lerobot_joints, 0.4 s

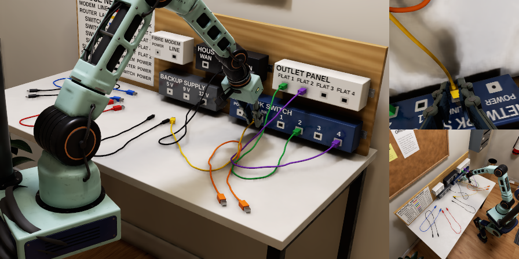R joints -8 30 3 101 16 16 -24, 663 144 857, 52 20 -83, -35 94 1, 15. Torso joints 228. Base. Camera -344 -1007 1492, 52 75 -41, 83 -55 4
{"j1.pos": -7.9, "j2.pos": 30.4, "j3.pos": 3.2, "j4.pos": 101.2, "j5.pos": 16.1, "j6.pos": 15.6, "j7.pos": -24.4, "grip.pos": 11, "t1.pos": 228.2, "forward.pos": 0.0, "left.pos": 0.0, "turn_left.pos": 0.0}

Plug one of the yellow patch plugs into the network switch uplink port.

{"j1.pos": -8.6, "j2.pos": 31.7, "j3.pos": 2.6, "j4.pos": 99.2, "j5.pos": 15.9, "j6.pos": 16.4, "j7.pos": -23.9, "grip.pos": 0, "t1.pos": 228.1, "forward.pos": 0.0, "left.pos": 0.1, "turn_left.pos": 0.0}
